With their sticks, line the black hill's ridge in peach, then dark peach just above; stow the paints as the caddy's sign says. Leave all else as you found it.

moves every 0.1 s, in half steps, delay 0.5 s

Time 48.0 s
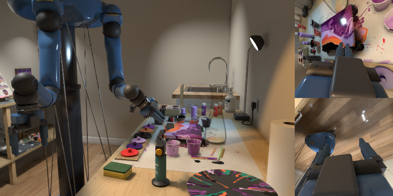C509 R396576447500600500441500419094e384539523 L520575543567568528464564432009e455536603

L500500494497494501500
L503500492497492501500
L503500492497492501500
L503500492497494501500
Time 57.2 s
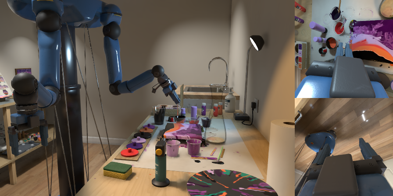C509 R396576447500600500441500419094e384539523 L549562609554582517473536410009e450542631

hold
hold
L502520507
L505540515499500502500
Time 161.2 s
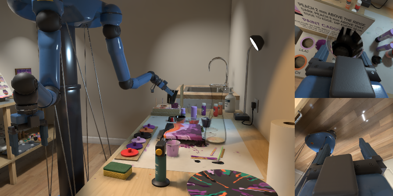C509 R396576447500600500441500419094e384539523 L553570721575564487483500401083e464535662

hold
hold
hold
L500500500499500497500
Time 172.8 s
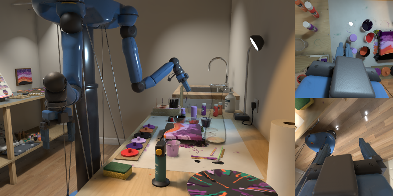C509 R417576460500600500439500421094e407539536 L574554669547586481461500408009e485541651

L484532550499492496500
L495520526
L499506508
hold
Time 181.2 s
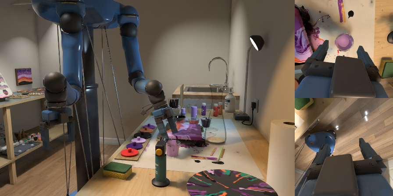C509 R417576460500600500439500421094e407539536 L526584506532593481450500413094e485526594

L510534491
L512536491
L511532493500500500497
L508524495
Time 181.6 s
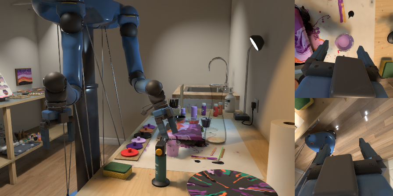C509 R417576460500600500439500421094e407539536 L526584506532593481450500413094e485526594

L503512499500500500497
L500502500
L500498500500500500497
hold
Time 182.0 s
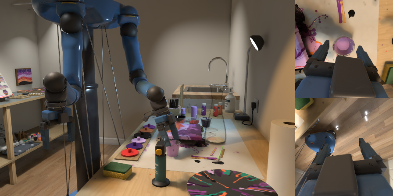C509 R417576460500600500439500421094e407539536 L529593504533593482450500413087e487522590

L500500500500500500497
hold
L500500500500500500497
hold
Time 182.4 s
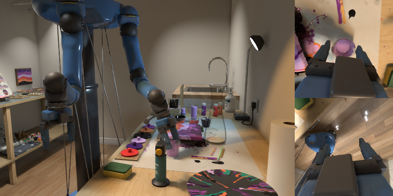C509 R417576460500600500439500421094e407539536 L529594504533593482450501413081e487521589

L499498502500500500497
hold
L500500500500500500497
hold
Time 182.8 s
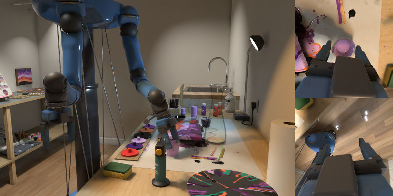C509 R417576460500600500439500421094e407539536 L529595504533593482450501413075e487521589

L500500500
hold
hold
hold
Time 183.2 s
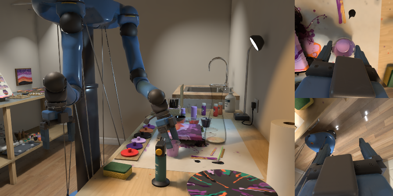C509 R417576460500600500439500421094e407539536 L529594504533593482450501413070e487521589

hold
L499500502
hold
hold
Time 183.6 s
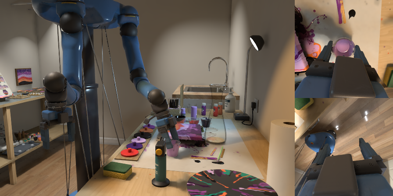C509 R417576460500600500439500421094e407539536 L529594504533593482450501413069e487521589

L499480502
L500460506
L506452525500496500500
L511454551500490500500
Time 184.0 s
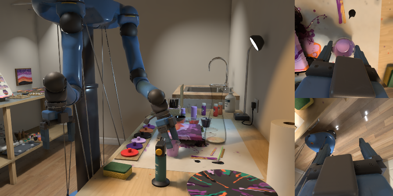C509 R417576460500600500439500421094e407539536 L529594504533593482450501413069e487521589

L518452581500484500500
L523452608500480500500
L524454621500476500500
L525458626500476500500
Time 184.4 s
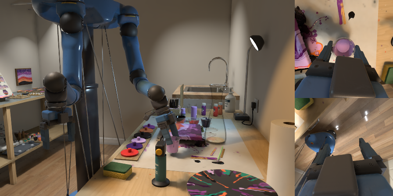C509 R417576460500600500439500421094e407539536 L529589505533593482451500413069e487523591

L527460627501476498500
L527462627503476499500
L524464628502476501500
L524466628500476500500
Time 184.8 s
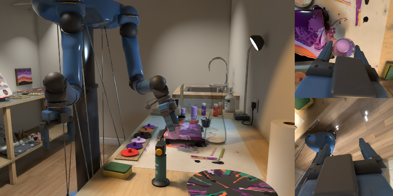C509 R417576460500600500439500421094e407539536 L533579524534593486462500408069e485532605

L525466630503476499500
L525466630503476499500
L523468630503476499500
L521470631503478499500
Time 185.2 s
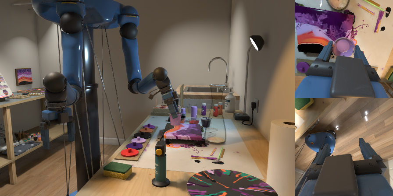C509 R417576460500600500439500421094e407539536 L538570551536593492478500402069e482539622

L521472631500478500500
L521474631500478500500
L518478632503480499500
L516480633503480499500
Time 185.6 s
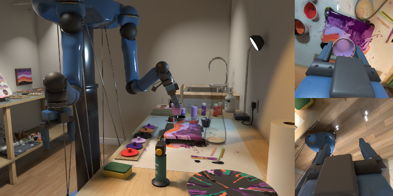C509 R417576460500600500439500421094e407539536 L543562579537593498495500400069e477542636

L514482633503482499500
L512484632503484499500
L511486629502484501500
L509488629502484501500
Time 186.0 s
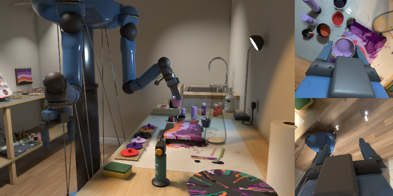C509 R417576460500600500439500421094e407539536 L547556608537593503511499401069e470542645

L509490629503486499500
L509492629503488499500
L508494631503488499500
L507494634502488501500
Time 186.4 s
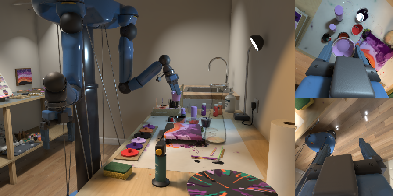C509 R417576460500600500439500421094e407539536 L550553636536593508523500403069e463542646

L506494636502490501500
L506496636502490501500
L508500637502492501500
L509502635501492498500
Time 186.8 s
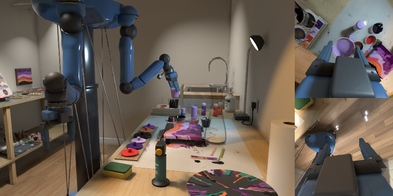C509 R417576460500600500439500421094e407539536 L551550664535593512532500405069e465542644

L511508636501492498500
L511514636502494501500
L514522633502494501500
L519532630502494501500
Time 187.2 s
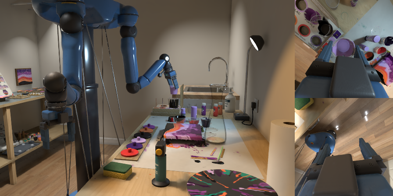C509 R417576460500600500439500421094e407539536 L552550692534593514539500408069e476542648

L522544627502494501500
L524554621503494499500
L528564612503494499500
L530574604503494499500
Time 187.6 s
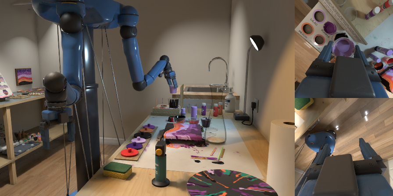C509 R417576460500600500439500421094e407539536 L554552721534593516543500410069e486539661

L529578591502494501500
L524576575500496500500
L517566548501496498500
L509550527
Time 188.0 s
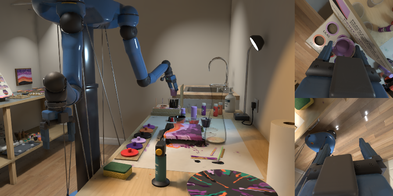C509 R417576460500600500439500421094e407539536 L559563748533593517546500411069e493534675

L504528512
hold
hold
hold
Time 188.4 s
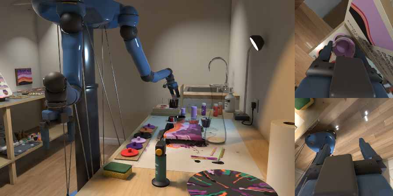C509 R417576460500600500439500421094e407539536 L565581766533593518549499413069e501524689

L498506499503500497500
L497512501504500495500
L498518499504500495500
L500522500
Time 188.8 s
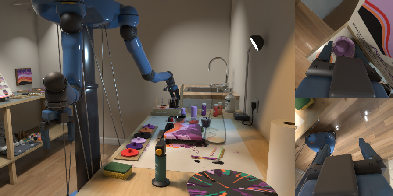C509 R417576460500600500439500421094e407539536 L566584768533593519550500413069e502523691

L499526497501500498500
L500524500500500500512
L500516500
L500504500
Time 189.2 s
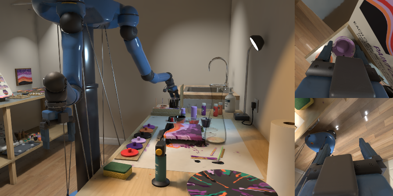C509 R417576460500600500439500421094e407539536 L566587768535591521550501413069e500524689

hold
hold
hold
hold
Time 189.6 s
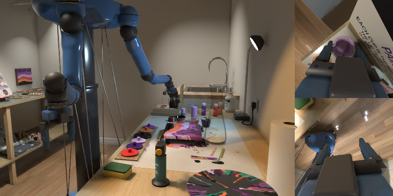C509 R417576460500600500439500421094e407539536 L566591768536591521550501413069e500524690

hold
hold
hold
hold
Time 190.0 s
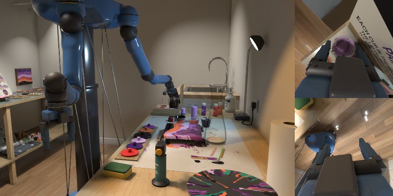C509 R417576460500600500439500421094e407539536 L565591767536591521550501413081e501524690

hold
L493480495
L483458488498500499513
L476440472498502499500
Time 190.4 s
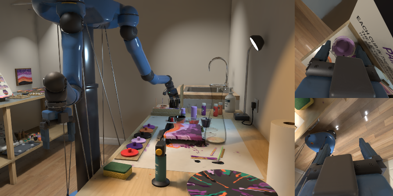C509 R417576460500600500439500421094e407539536 L566592767536591521550501413081e501524690

L476432453498506499500
L478434432496510501500
L480440414493514502500
L481450404493516502500
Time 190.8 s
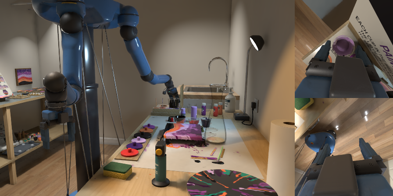C509 R417576460500600500439500421094e407539536 L564589767536591521550501413081e500525689

L483458400492516504500
L482468396492516504500
L481476393494516504500
L482486391496514505500
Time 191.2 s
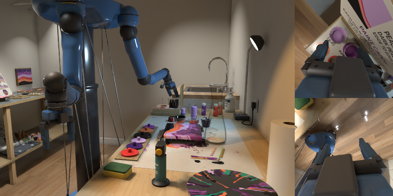C509 R417576460500600500439500421094e407539536 L559574755537591517545498411094e494531681

L487494389495512507500
L491500390495508507500
L492504391498506506500
L497508390500504506500
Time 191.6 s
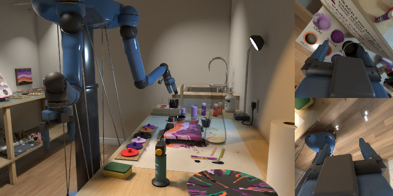C509 R417576460500600500439500421094e407539536 L555566733536593509535495406094e489537669

L501510392500502506500
L504512393500500506500
L506514394502498507500
L506516394502496507500
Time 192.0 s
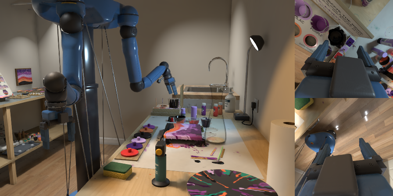C509 R417576460500600500439500421094e407539536 L553565709533594504528495404094e482541657

L504516395501496504500
L501518396499496502500
L499522396499494502500
L497524395499492502500
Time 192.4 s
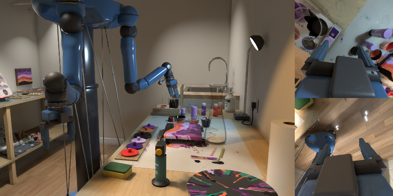C509 R417576460500600500439500421094e407539536 L553567685528596505528497404094e474542647

L495526396500492500500
L495534401500494500500
L497540408500494500500
L498544434
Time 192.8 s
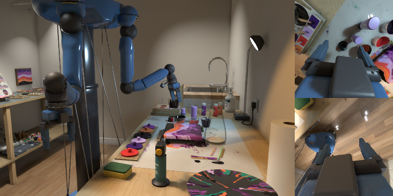C509 R417576460500600500439500421094e407539536 L554571659524597508532500405094e465542644

L503542463499498497500
L504528484
hold
hold
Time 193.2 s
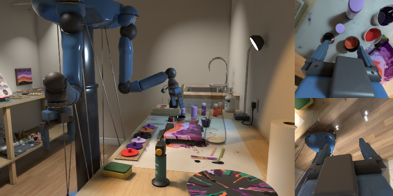C509 R417576460500600500439500421094e407539536 L553577640523597510537501407094e463542645

hold
L504512501500500500497
L508526501
L510534502
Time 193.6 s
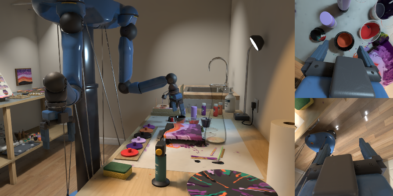C509 R417576460500600500439500421094e407539536 L553584632524596511538501408094e463542646

L509536503500500500496
L509534505
L508528503500500500497
L504516501
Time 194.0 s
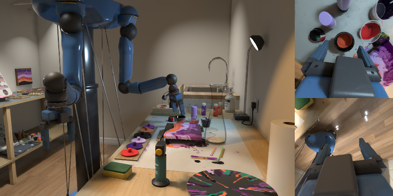C509 R417576460500600500439500421094e407539536 L554586632524596510538500408094e463542646

L502504501500500500497
hold
L500498500498500499497
hold
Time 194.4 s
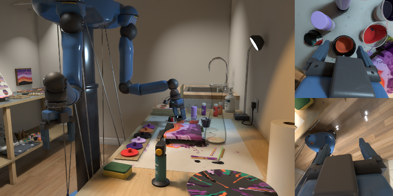C509 R417576460500600500439500421094e407539536 L556594633524596511538501408087e464542646

L500500500500500500497
L500500500
L500498500500500500497
hold
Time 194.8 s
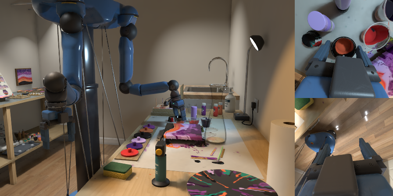C509 R417576460500600500439500421094e407539536 L556595633524597510538501408081e464542646

L500500500500500500497
hold
hold
hold
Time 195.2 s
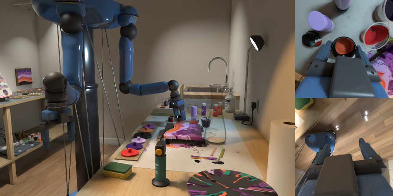C509 R417576460500600500439500421094e407539536 L556595633524597510538500408075e464542646

L497472501
L496442505500498500500
L486422521500490500500
L478410539500482500500
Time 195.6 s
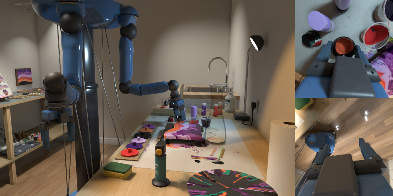C509 R417576460500600500439500421094e407539536 L556595633524597510538500408073e464542646

L471412558500478500500
L470420572500478500500
L476436585501482503500
L484450596501486503500
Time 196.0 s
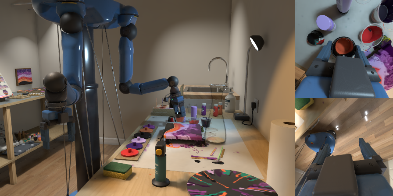C509 R417576460500600500439500421094e407539536 L555587634524596510540500408073e464542646

L494464606502488501500
L499476610502490501500
L504484612502492501500
L506486613502492501500
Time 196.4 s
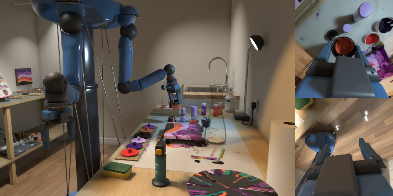C509 R417576460500600500439500421094e407539536 L549567650522597514554500416073e462542645

L508486613502488501500
L510488614500486500500
L510488614500484500500
L508488613502482501500
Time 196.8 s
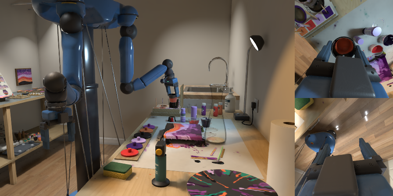C509 R417576460500600500439500421094e407539536 L548561670521597515560500420073e466542644

L504492614502478501500
L501494615502474501500
L495500615502470501500
L491506614503468499500
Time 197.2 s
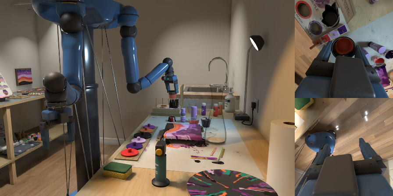C509 R417576460500600500439500421094e407539536 L550558697519597517568499427073e480542651

L485514612503466499500
L482522610500462500500
L479530605500462500500
L478538603502462501500
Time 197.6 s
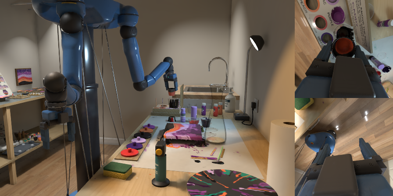C509 R417576460500600500439500421094e407539536 L550557719516597520579500438073e488539659

L476548597502462501500
L475558593503462499500
L475566587503464499500
L476570579500468500500
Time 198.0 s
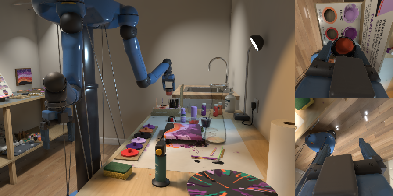C509 R417576460500600500439500421094e407539536 L547561743510597523592500461073e493535671

L484566556500476500500
L490556533502486501500
L495534513502494501500
hold
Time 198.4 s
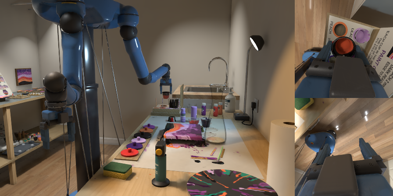C509 R417576460500600500439500421094e407539536 L542572763503597526599500488073e496530681

hold
hold
L501514498
L501530498
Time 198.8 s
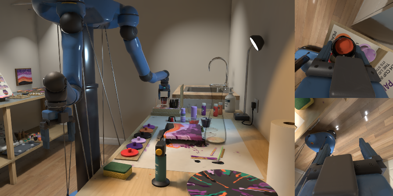C509 R417576460500600500439500421094e407539536 L538585774499597526600500503073e498525690

L501534498
L500530500500500500513
L500518500
hold
